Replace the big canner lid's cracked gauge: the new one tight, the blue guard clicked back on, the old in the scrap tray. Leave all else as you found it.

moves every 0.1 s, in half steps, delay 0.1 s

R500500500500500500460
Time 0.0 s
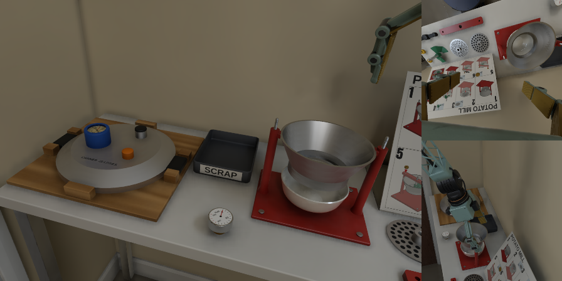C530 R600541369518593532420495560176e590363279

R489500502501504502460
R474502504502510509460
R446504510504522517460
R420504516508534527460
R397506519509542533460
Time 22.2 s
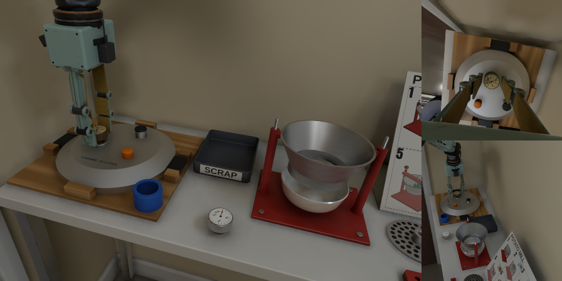C530 R440588407500600500537500593058e504438332

R500500500500582500500
R500500500500582500500
R500500500500582500500
R500500500500584500500
R500500500500584500500
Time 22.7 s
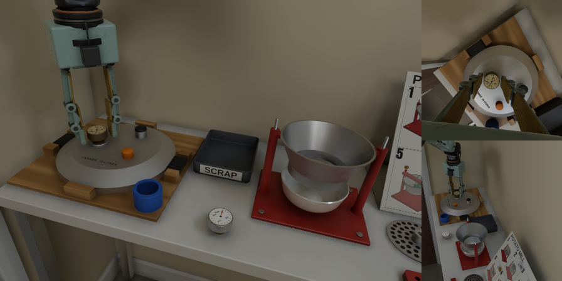C530 R440588407500600500591500542058e503438332

R500500500500582502500
R500502500500582502500
R500500500500582500500
R500500500500582500500
R500500500500584500500
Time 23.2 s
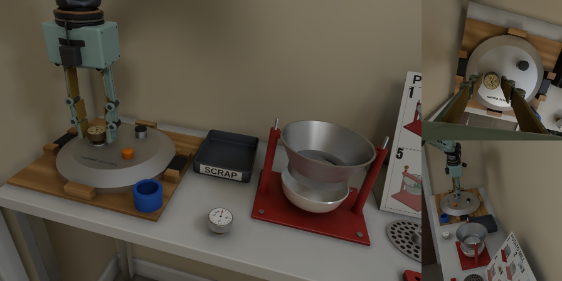C530 R440588407500600500595500469058e504438332

R500500500500584500500
R500500500500582500500
R500500500500582500500
R500500500500582500500
R500500500500584500500
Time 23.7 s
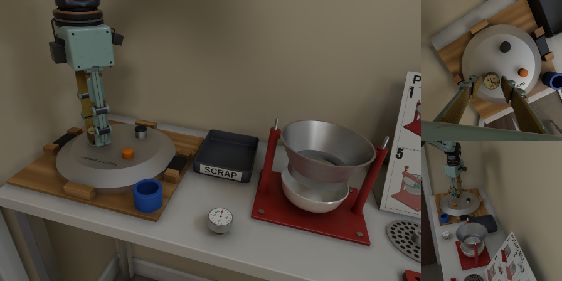C530 R440588407500600500548500412058e504438332

R500502500500584500500
R500500500500582500500
R500500500500582500500
R500500500500582500500
R500500500500584500500
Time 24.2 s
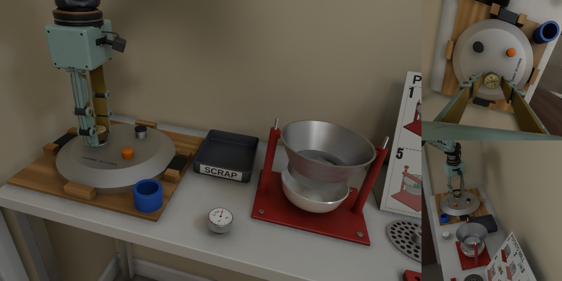C530 R440588407500600500475500403058e503438332

R500502500500576500460
R500500500500546500460
R500500500502516500460
R500500500500500500460
R500500500500498500460
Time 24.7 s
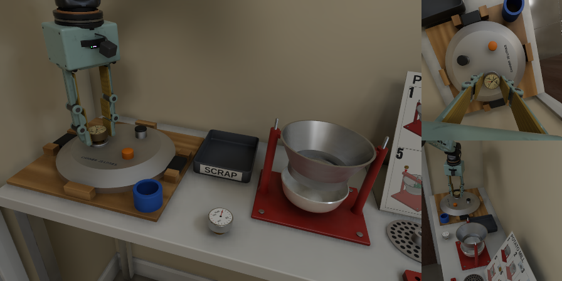C530 R440588407500600500436500423045e504438332

R500500500500500500490
R500500500500492500490
R500500500500462500490
R500500500500432500500
R500500500500420500500
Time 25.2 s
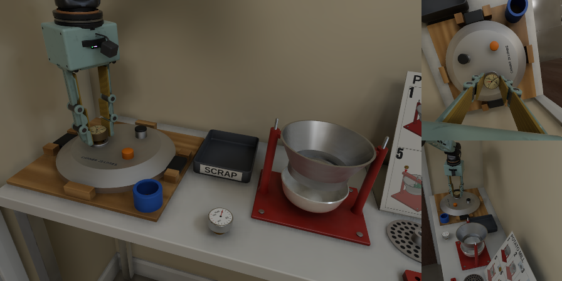C530 R440588407500600500451500413045e504438332

R500500500500418500500
R500500500500416500500
R500498500500416500500
R500498500500418500500
R500498500500418500500
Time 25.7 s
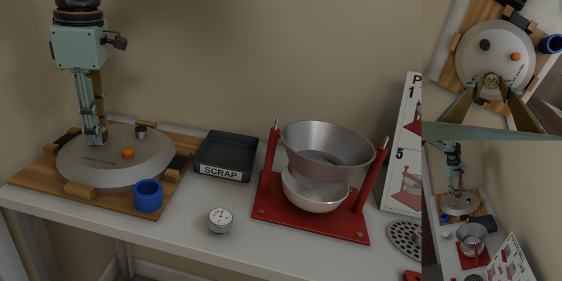C530 R440588407500600500523500403045e504438332

R500498500500416500500
R500498500500416500500
R500498500500416500500
R500498500500418500500
R500498500500418500500
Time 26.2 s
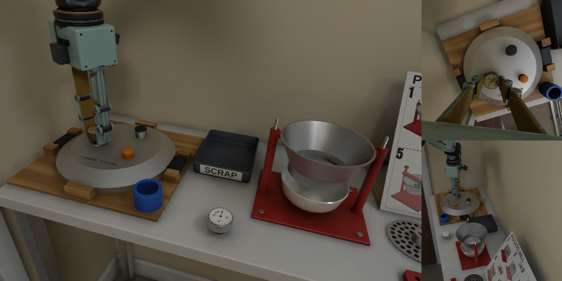C530 R440588407500600500584500445045e504438332

R500498500500416500500
R500498500500416500500
R500498500500418500500
R500498500500418500500
R500498500500416500500
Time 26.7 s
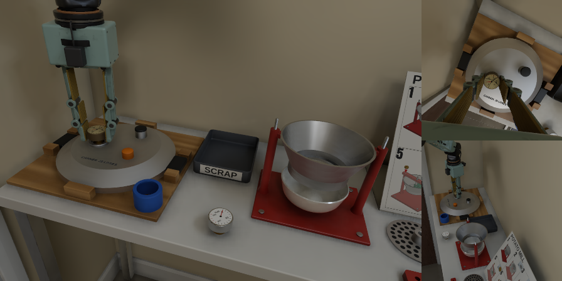C530 R440588407500600500599500517045e504438332

R500496500500416500500
R500496500500418500500
R500496500500418500500
R500496500500416500500
R500496500502416500500
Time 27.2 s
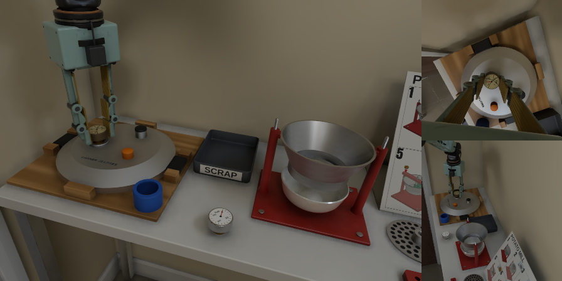C530 R440588407500600500560500580045e504438332

R500496500500418500500
R500496500500418500500
R500496500500416500500
R500496500500416500500
R500496500500416500500
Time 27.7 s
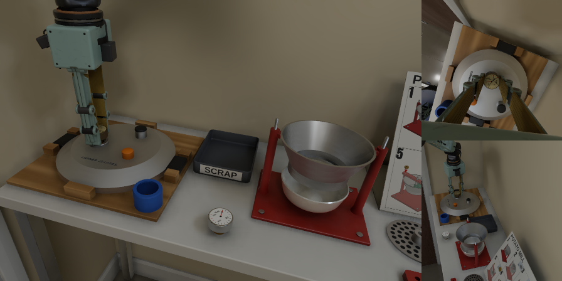C530 R440588407500600500489500599045e504438332

R500496500500418500500
R500496500500418500500
R500496500500416500500
R500494500500416500500
R500494500500416500500
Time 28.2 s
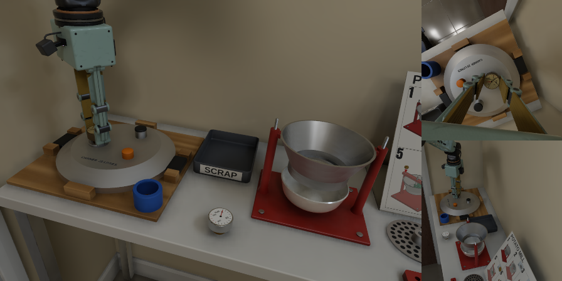C530 R440588407500600500424500565045e504438332

R500494500500418500500
R500494500500418500500
R500494500500418500500
R500494500500416500500
R500494500500416500500
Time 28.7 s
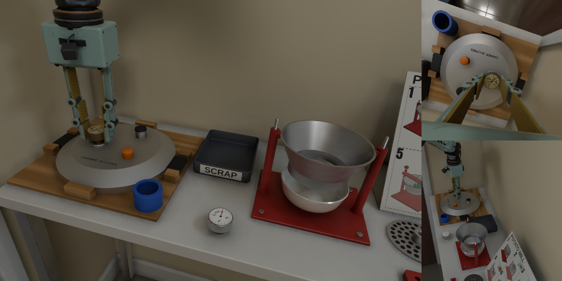C530 R440588407500600500400500495045e504438332

R500494500500420500500
R500494500500448500500
R500494500500478500500
hold
hold
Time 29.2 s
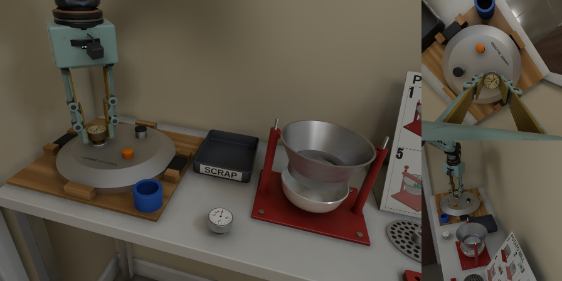C530 R440588407500600500413500450045e504438332

R500494500500502500513
hold
hold
hold
R500504498500502500500
